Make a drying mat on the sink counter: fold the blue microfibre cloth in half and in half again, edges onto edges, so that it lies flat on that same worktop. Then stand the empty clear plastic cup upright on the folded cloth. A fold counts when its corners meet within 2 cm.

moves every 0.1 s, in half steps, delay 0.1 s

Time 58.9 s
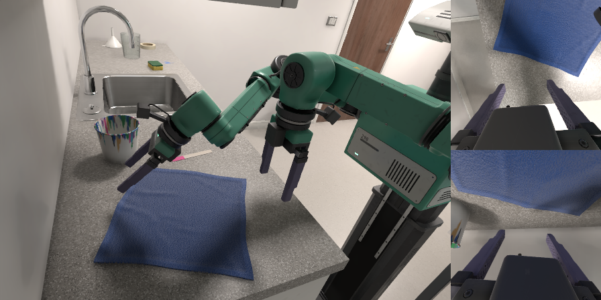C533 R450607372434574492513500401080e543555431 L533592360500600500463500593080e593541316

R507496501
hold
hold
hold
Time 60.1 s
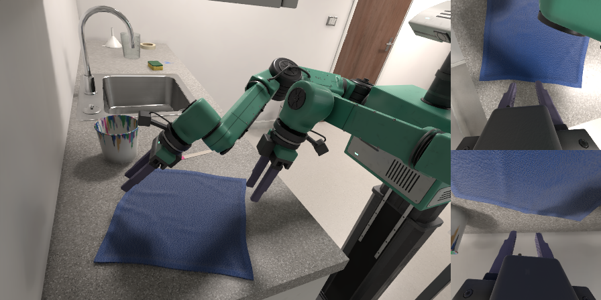C533 R451612372434575492513500401036e542557431 L522608368466594499492498600036e592547313

R504510501 L490540510497522527500
R504504501 L499526507499514518500
hold
L501504501500502503500
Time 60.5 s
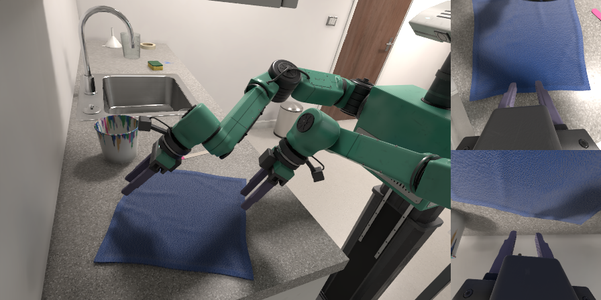C533 R451614372434575492513500401036e542558431 L521614369453588502504500600036e594551309

hold
hold
hold
hold
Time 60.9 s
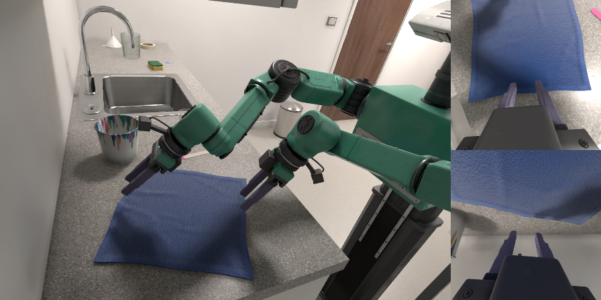C533 R451614372434575492513500401036e542558431 L521614369453588502504500600036e594551309

L504496498
L506496500
hold
hold
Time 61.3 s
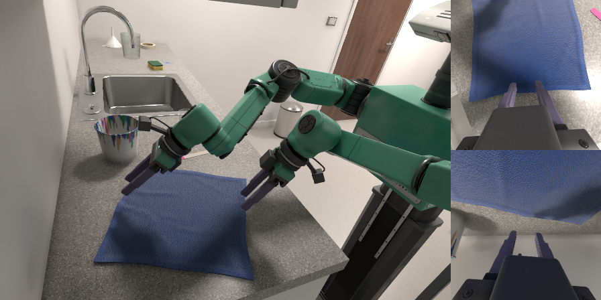C533 R451614372434575492513500401036e542558431 L521614369453588502504500600036e594551309

hold
R499512501 L500512500
R494528500 L497526500
R492544500 L496544502
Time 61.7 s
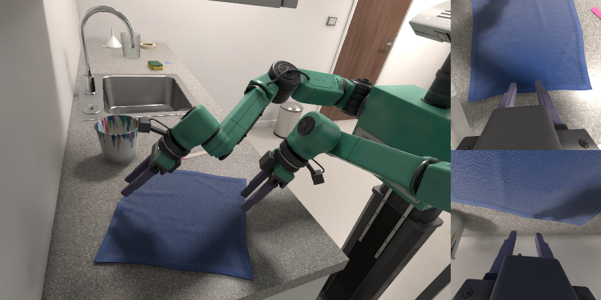C533 R450617373434575492513500401036e542560430 L521617369453588502504500600036e593552309

R494554500 L496554502
R499550501 L499550501e489520509
R501540501 L501540501
R503526500 L503526500
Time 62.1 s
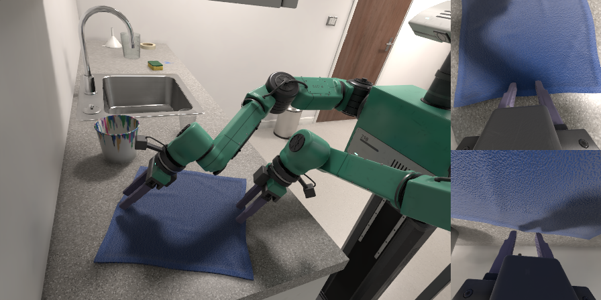C533 R448627372434575492513500401036e542566427 L519627370453588502504500600036e591556311

R504514501499500501491 L503516500500500500491
R506506503 L503506500
R506504503500500500490 L506504500500500500490
R504504501501500499490 L506504500500500500490
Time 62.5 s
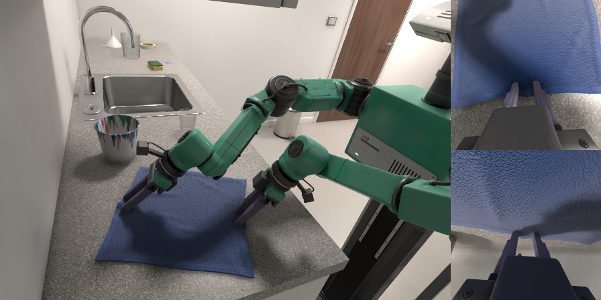C533 R449629373433574491513500401026e542567427 L520629370453588502504500600026e591558311

R504504501501500499490 L503502500500498500490
R506504503500500500491 L503502500500498497491
R506504503499500499492 L504504501500500497492
R506504503
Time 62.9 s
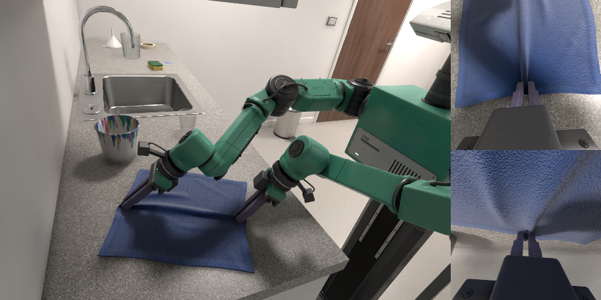C533 R449629372433574491513500401007e542567428 L520629370453588502504500600008e591558311

R506504503501500499495 L507502501
hold
hold
L503504500
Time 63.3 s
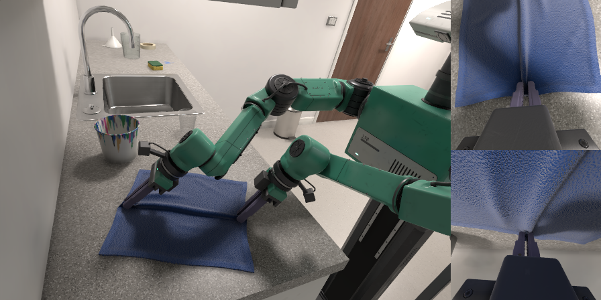C533 R450629372433574491513500401003e542567428 L521629370453588502504500600008e591558310

hold
hold
hold
R503498508498504496500e501492496 L504498496500504497500
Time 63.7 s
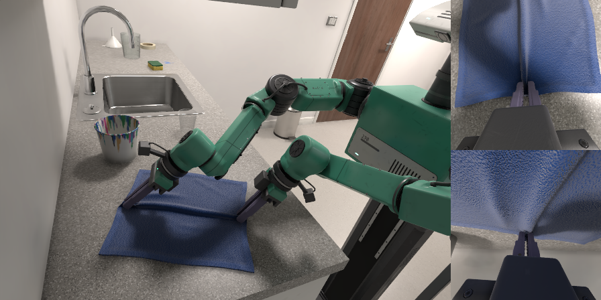C533 R450629373433574491513500401003e542567428 L521629370453588502504500600008e591558310

R505490515498510493500 L504490490497508494500
R506474525495520487500 L502476480494518492500
R510460536492530482500 L502462472491526489500
R517448546489538479500 L502450463488532486500
